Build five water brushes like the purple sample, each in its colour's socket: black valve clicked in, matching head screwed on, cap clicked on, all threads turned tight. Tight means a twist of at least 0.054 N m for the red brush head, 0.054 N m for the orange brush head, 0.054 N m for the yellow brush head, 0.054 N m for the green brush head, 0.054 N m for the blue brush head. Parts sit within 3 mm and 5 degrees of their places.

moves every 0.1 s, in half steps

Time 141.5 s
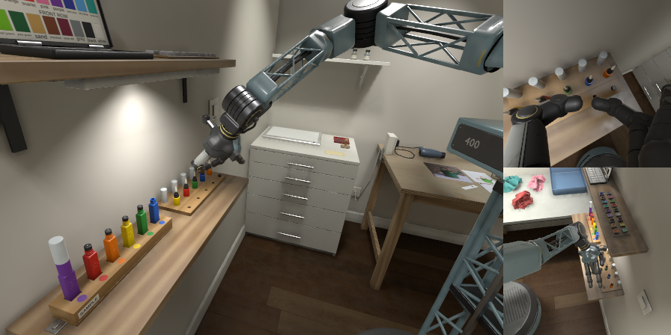C524 R476593448462582542569494573014t500481658i530624657m500517660r470622659e586476469

R537554600500492500500
R529552586500492502500
R520544564500494502500
R510534542500494500500
R502524522
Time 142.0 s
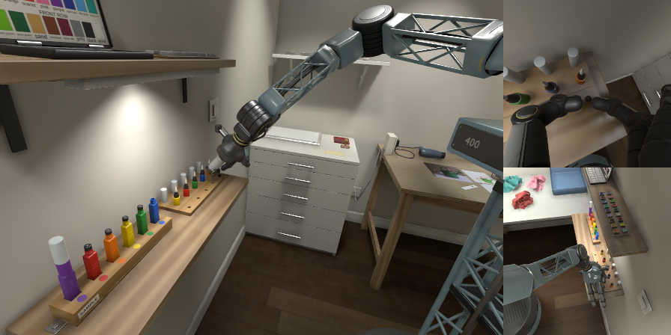C524 R481604465459582540564495577014t500481658i530624657m500517660r470622659e597482476

hold
hold
hold
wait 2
R500504502
R500508502502500502500e504514504
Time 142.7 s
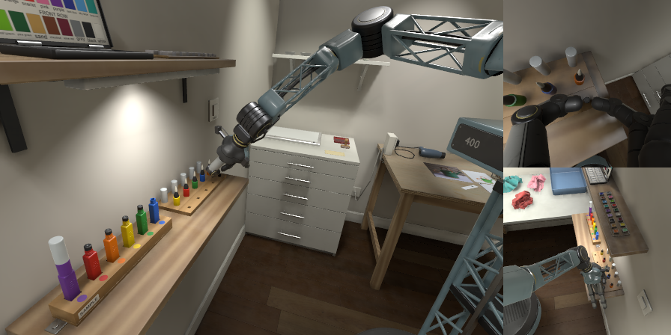C524 R481606466459582540564494577014t500481658i530624657m500517660r470622659e597483476

R498514504e502518504
R498514504e500514502
R496510504e496512500
R498510502
hold
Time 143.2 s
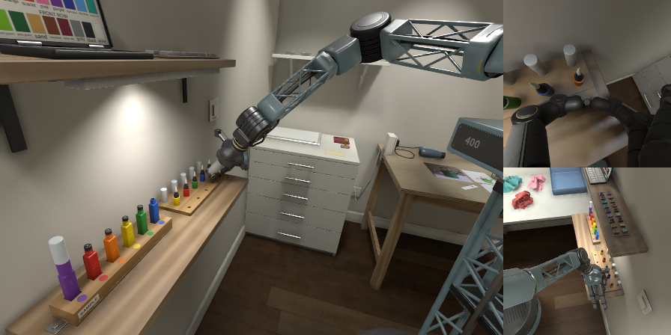C524 R480609467458581541564494577014t500481658i530624657m500517660r470622659e597486477

hold
hold
Rt500503500m500497500r500503497
Rt500505500m500495500
hold
Rt500504500m500495500r500503497
